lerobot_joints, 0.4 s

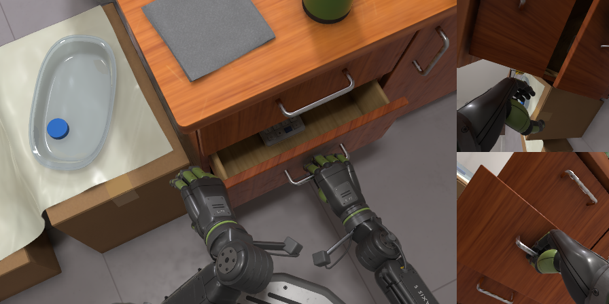R joints 13 15 -52 80 -40 -1 60, 456 69 396, 45 45 -77, 54 54 64, 0, tips 14 48 122, 22 52 126, 4 47 123, -12 43 120, -27 56 109. L joints -14 13 -31 142 128 106 -153, 282 253 538, -4 46 -89, -90 -41 -17, 57, tips 15 -11 124, 21 -83 125, 4 -83 125, -12 -83 122, -28 -85 109. Torso joints 104. Camera 107 124 1485, 29 11 -95, 33 -94 -1
{"right_j1.pos": 13.3, "right_j2.pos": 14.8, "right_j3.pos": -52.0, "right_j4.pos": 79.8, "right_j5.pos": -39.6, "right_j6.pos": -1.3, "right_j7.pos": 60.0, "right_grip.pos": 0, "right_thumb_x.pos": 14.2, "right_thumb_y.pos": 47.9, "right_thumb_z.pos": 122.1, "right_index_x.pos": 21.8, "right_index_y.pos": 51.5, "right_index_z.pos": 125.5, "right_middle_x.pos": 4.2, "right_middle_y.pos": 47.4, "right_middle_z.pos": 123.4, "right_ring_x.pos": -11.8, "right_ring_y.pos": 42.9, "right_ring_z.pos": 119.9, "right_little_x.pos": -27.3, "right_little_y.pos": 55.5, "right_little_z.pos": 108.6, "left_j1.pos": -14.3, "left_j2.pos": 12.6, "left_j3.pos": -30.6, "left_j4.pos": 142.1, "left_j5.pos": 128.5, "left_j6.pos": 106.1, "left_j7.pos": -152.6, "left_grip.pos": 60, "left_thumb_x.pos": 15.3, "left_thumb_y.pos": -10.7, "left_thumb_z.pos": 124.4, "left_index_x.pos": 21.0, "left_index_y.pos": -83.2, "left_index_z.pos": 125.2, "left_middle_x.pos": 4.1, "left_middle_y.pos": -82.9, "left_middle_z.pos": 125.1, "left_ring_x.pos": -12.4, "left_ring_y.pos": -83.4, "left_ring_z.pos": 121.7, "left_little_x.pos": -27.7, "left_little_y.pos": -85.2, "left_little_z.pos": 109.4, "t1.pos": 104.3}

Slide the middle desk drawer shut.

{"right_j1.pos": 22.2, "right_j2.pos": 4.9, "right_j3.pos": -53.1, "right_j4.pos": 65.8, "right_j5.pos": -38.4, "right_j6.pos": -0.2, "right_j7.pos": 59.5, "right_grip.pos": 0, "right_thumb_x.pos": 19.0, "right_thumb_y.pos": 74.3, "right_thumb_z.pos": 107.6, "right_index_x.pos": 19.3, "right_index_y.pos": 34.1, "right_index_z.pos": 117.3, "right_middle_x.pos": 4.7, "right_middle_y.pos": 42.5, "right_middle_z.pos": 120.9, "right_ring_x.pos": -11.8, "right_ring_y.pos": 43.4, "right_ring_z.pos": 120.1, "right_little_x.pos": -27.8, "right_little_y.pos": 56.1, "right_little_z.pos": 108.4, "left_j1.pos": -14.3, "left_j2.pos": 12.7, "left_j3.pos": -30.6, "left_j4.pos": 142.1, "left_j5.pos": 128.5, "left_j6.pos": 106.0, "left_j7.pos": -152.5, "left_grip.pos": 60, "left_thumb_x.pos": 15.4, "left_thumb_y.pos": -10.4, "left_thumb_z.pos": 124.3, "left_index_x.pos": 21.0, "left_index_y.pos": -82.9, "left_index_z.pos": 125.2, "left_middle_x.pos": 4.1, "left_middle_y.pos": -82.5, "left_middle_z.pos": 125.0, "left_ring_x.pos": -12.4, "left_ring_y.pos": -83.6, "left_ring_z.pos": 121.7, "left_little_x.pos": -27.7, "left_little_y.pos": -85.1, "left_little_z.pos": 109.4, "t1.pos": 104.5}
